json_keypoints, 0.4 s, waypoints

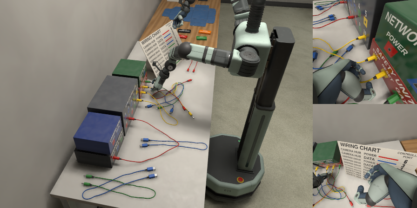R 479 -287 1118, -12 78 -61, 73 -35 -59, 14, tips 14 21 90, 14 58 91, 6 36 62, -8 34 55. L 588 27 852, 61 -42 -67, 2 -84 54, 15, tips 14 -20 90, 14 -58 92, 5 -36 62, -8 -34 55. Base. Camera 250 1358 1867, 17 -74 -65, -98 -22 -1
{"right": {"points": [494.3, -380.7, 1191.0, 467.1, -280.8, 1127.8, 491.8, -292.7, 1107.6], "thumb": [14.2, 20.6, 90.3], "index": [14.1, 58.4, 91.4], "middle": [5.6, 36.2, 62.2], "ring": [-8.4, 34.0, 55.3]}, "left": {"points": [514.2, 76.7, 932.8, 588.0, 12.2, 861.4, 587.4, 41.3, 842.9], "thumb": [14.2, -20.2, 90.3], "index": [14.0, -58.1, 92.0], "middle": [5.2, -36.5, 62.4], "ring": [-8.0, -33.8, 55.4]}, "base": [0.0, 0.0, 0.000]}

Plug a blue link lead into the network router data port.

{"right": {"points": [478.0, -284.7, 1088.2, 454.9, -206.1, 998.8, 486.5, -215.3, 989.1], "thumb": [14.2, 20.8, 90.3], "index": [14.3, 59.2, 90.8], "middle": [5.6, 36.2, 62.3], "ring": [-8.3, 34.0, 55.4]}, "left": {"points": [494.6, 152.1, 1052.5, 550.6, 68.3, 985.0, 557.1, 96.1, 964.9], "thumb": [14.2, -20.2, 90.2], "index": [13.8, -58.0, 92.0], "middle": [5.2, -36.7, 61.9], "ring": [-8.2, -33.3, 55.2]}}
